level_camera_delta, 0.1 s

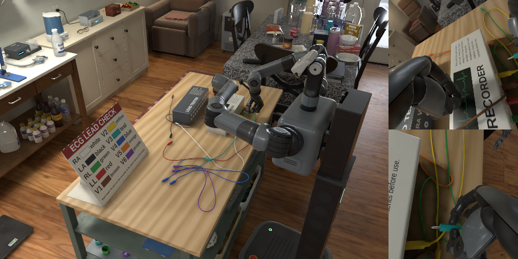R 322 1084 1721, -36 87 -32, 73 48 49, 0, tips 15 34 108, 25 54 109, 6 45 63, -14 43 56. L 150 1006 1696, 1 100 -1, -5 -1 -100, 0, tips 16 -41 122, 24 -52 125, 6 -51 125, -13 -52 121. Base. Camera 1129, 0 57 82, 100 0 0

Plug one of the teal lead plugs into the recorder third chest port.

R497501501500500500500t503508497i499492495m500500501r500499501 L500502500t500499499i500502500m500501499r500500500 B500500500
